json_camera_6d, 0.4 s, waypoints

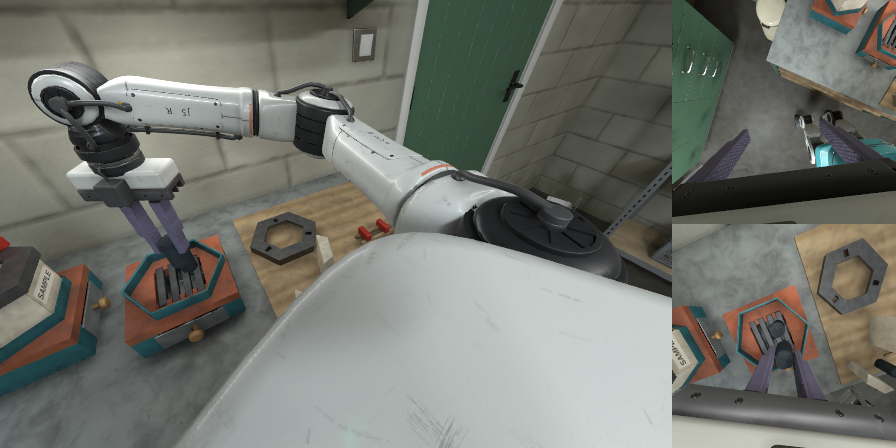R -308 39 477, 0 75 66, 100 -2 1, 32. L -391 222 -108, 0 75 66, 47 -58 66, 128. Base. Head -62 41. Camera 1351, 0 -75 -66
{"right": {"position": [-0.308, 0.039, 0.477], "rotation": [-0.021, -0.663, 0.748, 1.000, -0.017, 0.013], "gripper": 0.032}, "left": {"position": [-0.391, 0.222, -0.108], "rotation": [-0.883, -0.310, 0.352, 0.469, -0.583, 0.664], "gripper": 0.128}, "base": [0.000, 0.000, 0.000], "head": [-1.083, 0.721]}

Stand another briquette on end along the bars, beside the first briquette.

{"right": {"position": [-0.309, 0.071, 0.505], "rotation": [-0.023, -0.663, 0.748, 1.000, -0.015, 0.018], "gripper": 0.026}, "left": {"position": [-0.390, 0.222, -0.108], "rotation": [-0.883, -0.310, 0.352, 0.469, -0.583, 0.663], "gripper": 0.128}, "base": [0.000, 0.000, 0.000], "head": [-1.082, 0.721]}
